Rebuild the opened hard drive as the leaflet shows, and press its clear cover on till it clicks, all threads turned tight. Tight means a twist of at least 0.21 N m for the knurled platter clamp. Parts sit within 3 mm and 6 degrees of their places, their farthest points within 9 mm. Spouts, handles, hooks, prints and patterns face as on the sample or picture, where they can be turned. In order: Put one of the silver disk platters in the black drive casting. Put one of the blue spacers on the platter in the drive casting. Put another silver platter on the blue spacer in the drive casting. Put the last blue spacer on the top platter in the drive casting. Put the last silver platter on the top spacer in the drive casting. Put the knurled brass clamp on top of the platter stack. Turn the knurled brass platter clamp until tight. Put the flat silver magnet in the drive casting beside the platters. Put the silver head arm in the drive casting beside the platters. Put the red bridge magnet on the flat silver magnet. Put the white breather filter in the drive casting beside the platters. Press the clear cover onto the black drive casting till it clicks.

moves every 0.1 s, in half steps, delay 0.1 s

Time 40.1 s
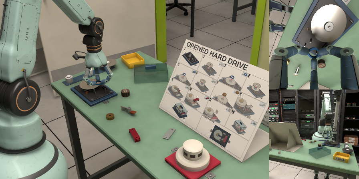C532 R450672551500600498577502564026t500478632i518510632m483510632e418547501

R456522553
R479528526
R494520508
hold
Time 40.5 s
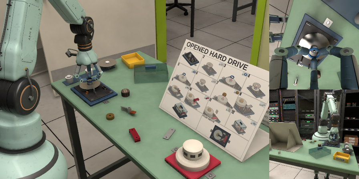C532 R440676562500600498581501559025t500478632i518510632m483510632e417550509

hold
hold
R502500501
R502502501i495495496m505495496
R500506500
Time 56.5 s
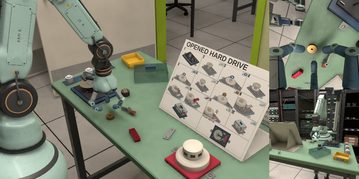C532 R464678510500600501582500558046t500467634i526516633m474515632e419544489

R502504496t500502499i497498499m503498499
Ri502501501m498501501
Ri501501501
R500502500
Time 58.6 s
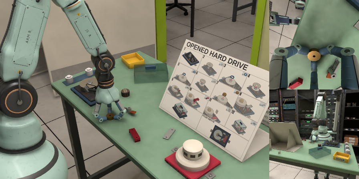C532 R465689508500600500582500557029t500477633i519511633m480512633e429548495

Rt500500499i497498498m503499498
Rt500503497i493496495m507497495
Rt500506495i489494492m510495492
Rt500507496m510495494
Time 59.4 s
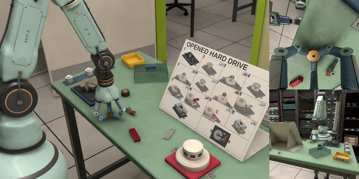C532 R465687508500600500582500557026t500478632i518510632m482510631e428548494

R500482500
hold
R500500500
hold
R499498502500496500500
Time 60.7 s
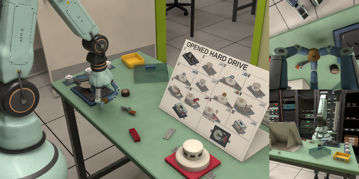C532 R459677521502600498516502599026t500478632i518510632m482510631e418544492

R481486542497428501500
R480488544497428501500
R480490544497428501500
R480492544497428501500
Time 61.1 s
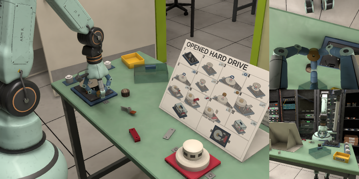C532 R455674530504600497462504592026t500478632i518510632m482510631e416544493

R480494544497426501500
R480498544497428503500
R479500545497428503500
R480500544497428503500
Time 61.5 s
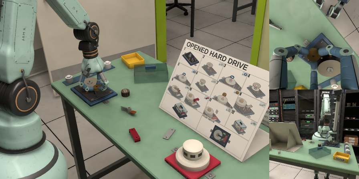C532 R450674540504600496419506559026t500478632i518510632m482510631e416545496

R480500544497426501500
R479500545496426500500
R477500545495428502500
R480500544497430503500
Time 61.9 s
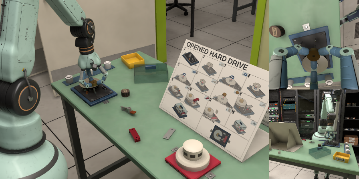C532 R446673550506600495400506507026t500478632i518510632m482510631e416546500

R479500545497438503500
R477504545497448503500
R482508540497470501500
R487512529
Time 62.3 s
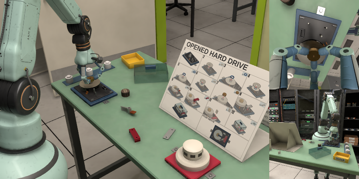C532 R441674559506600494406504465026t500478632i518510632m482510631e416549506

R493508516
R498504505502500501500
Rt500507495i491493494m507495496
R501500498
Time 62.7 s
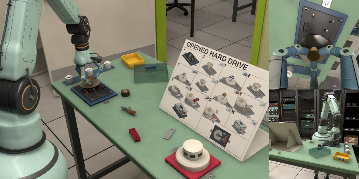C532 R440676562506600494407504463026t500478632i518510632m481510631e416551510

hold
hold
R500500500500502500500
R500502500
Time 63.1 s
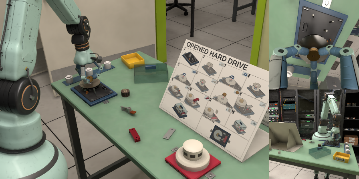C532 R440676562506600494407504463026t500478631i518510632m481510631e416550509

R500506500
R500508500
R500510500
R500510500
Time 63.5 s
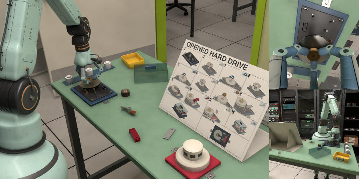C532 R440677562506600494407504464026t500478631i518510632m481510631e416551510

R500506500
hold
hold
R500500500500542500500t500512493i485489489m514492492
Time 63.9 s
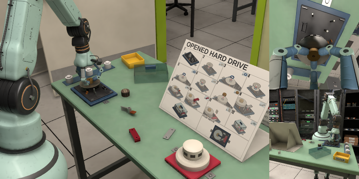C532 R440678562506600494407504464026t500478631i518510632m481510631e417551511

R499500502502586501500t500518488i478485481m522487484
R499500502502602501500i477485480m522487483
R502502501502604501500t500519487
R502502501502604501500m522487482
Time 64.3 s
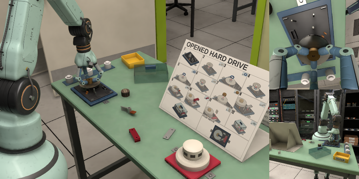C532 R440678563502600493403503523026t500478631i518509632m482510632e417552512

R501502503503602499500
R501502503501602498500
R502502501503604499500
R502502501503604499500
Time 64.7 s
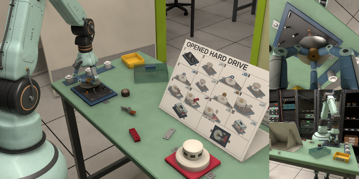C532 R440678563498600494446503584026t500478631i518509632m482510632e418552512

R502502501503604499500
R502502501501604498500
R502502501501604498500
R502502501502602496500
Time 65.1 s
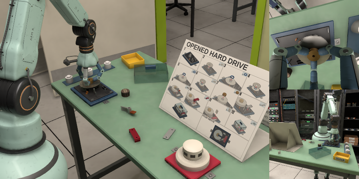C532 R440678563496600498521503598026t500478631i518509632m482510632e419552511

R502502501500602496500
R502502501499604497500
R502502501499604497500
R502502501500602496500
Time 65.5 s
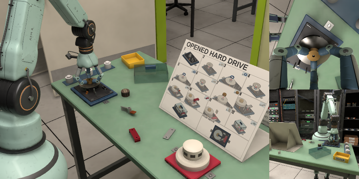C532 R440678563497600501583502556026t500478631i518509632m482510632e419551510

R502502501499602497500
R502502501499604497500
R502502501497604497500
R500502500496602498500
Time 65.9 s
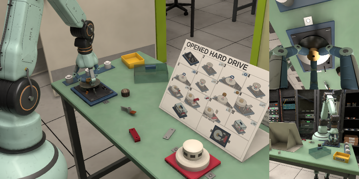C532 R440678563500600502598501483026t500478631i517509632m482510632e418551509

R502502501498604499500
R502502501498604499500
R500502500497602501500
R500502500497602501500
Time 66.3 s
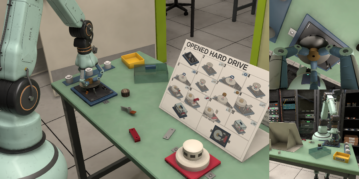C532 R440678562501600502558501419026t500478631i517509632m482510632e418550509

R500502500497596501500
R502502501497560501500
R502502501497522501500
hold
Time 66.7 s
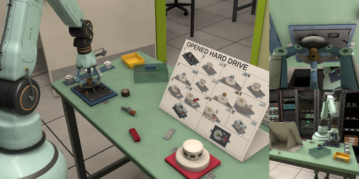C532 R440678562501600500507500400026t500478631i517510632m481510632e418551509

Ri478484480m523486480
Rt500514491i483487486m518489486
R502502501499496502500t500505497i493495496m507496496
R502502501499494502500t500499500i501500500m499500500
R502502501499488502500t500497500i503502500m497501500
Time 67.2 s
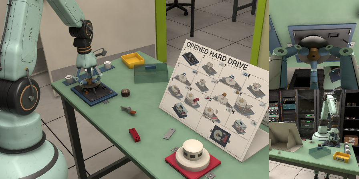C532 R440678562501600500507500400026t500478631i517509632m481510632e417551509

R499502502499478502500t500495500i505503500m496502500
R499500502499444502500t500494501i506504501m496504500
R499500502500410500500t500497501
R500500500500396500500m499502500
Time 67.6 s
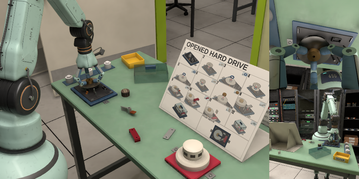C532 R440678563500600500537500407037t500472632i522513632m477513632e418551509

R498500499500394500500t500501500
R500500500500392500500t500501500
R500500500500394500500
R500500500500394500500
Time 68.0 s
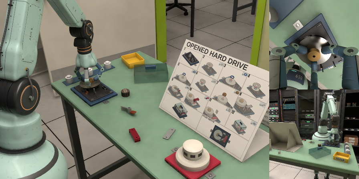C532 R440678563501600500592500461039t500472632i524514633m476514633e418551509

R500500500500394500500
R500500500500394500500
R500500500500394500500
R500500500498394499500
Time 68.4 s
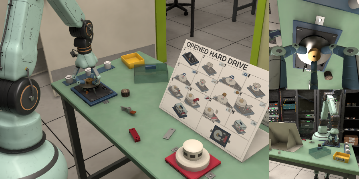C532 R440678563501600500592499538039t500472632i524514633m476514633e418551509

R500500500498394499500
R500500500500392500500
R500500500499394502500
R500500500500394500500
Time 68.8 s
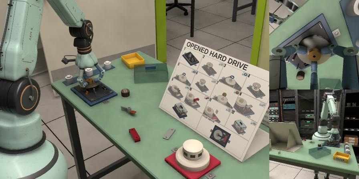C532 R440678562501600500537500593039t500472632i524514633m476514633e418551509

R500500500500394500500
R500500500500392500500
R500500500500392500500
R500500500500394500500
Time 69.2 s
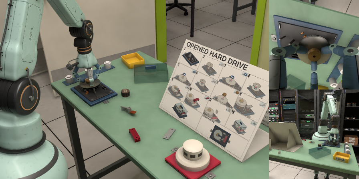C532 R440678563501600500459500591039t500473632i524514633m476514633e418551509

R500500500498394499500
R500500500498394499500
R500500500500394500500
R500500500500394500500
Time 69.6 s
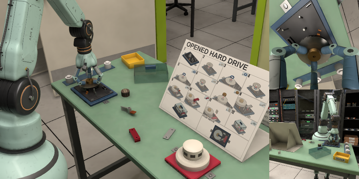C532 R440678563501600500406501535039t500473632i524514633m476514633e418551510

R500500500500392500500
R500500500500394500500
R500500500500394500500
R500500500500394500500
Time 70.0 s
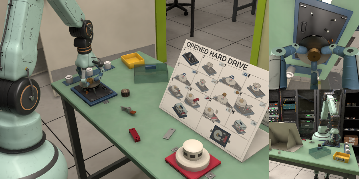C532 R440678562501600500409501458039t500473632i524514633m476514633e418551509

R500500500500400500500
R500500500500436500500
hold
R500500500500496500500
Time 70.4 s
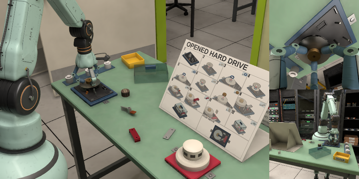C532 R440678563501600500447500415039t500473632i524514633m476514633e418551509

hold
hold
R500500500500504500500t500505500i496497500m504497500
R500500500500506500500
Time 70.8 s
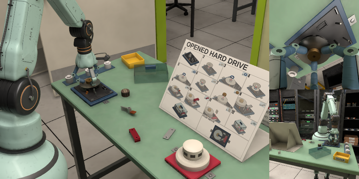C532 R440678563501600500448500415039t500473632i524514633m476514633e418551509

R500500500500510500500i496497500m504498500
R500500500500522500500t500503500i496498500m504498500
R500500500500556500500i496498500m504498500
R500500500500592500500t500498500i495498500m500499500
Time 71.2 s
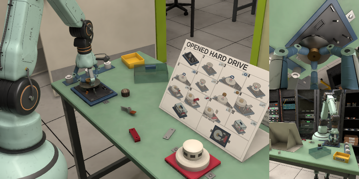C532 R440678563501600500436500423029t500478633i520511633m480512633e418551509

R500500500500608500500t500505496i490495494m509494494
R500502500500612500500t500513491i482490485m519489485
R501502503500612500500t500519487i476486477m526485477
R502500501500612500500t500518489i477486479
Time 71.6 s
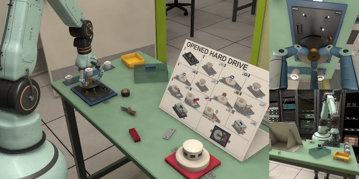C532 R440678562501600500400501492027t500478631i517510632m481511632e418551509

R502500501500610500500m525485479
R502500501500612500500
R502500501500612500500
R502500501500612500500m525485478
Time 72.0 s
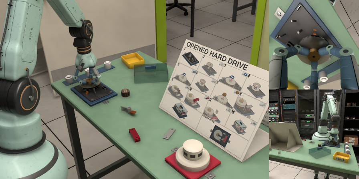C532 R440678562501600500427501569027t500479631i518510632m481511632e418551509

R502500501502612501500
R502500501502612501500
R503500499500612500500
R503502499500612500500
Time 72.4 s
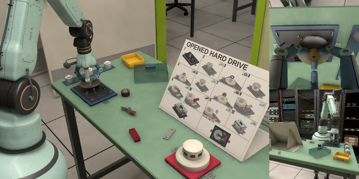C532 R440678563501600500502500600026t500479631i518510632m481511632e418551510

R503502499500612500500
R501500498503612499500
R501500498501612498500
R501502498500612500500
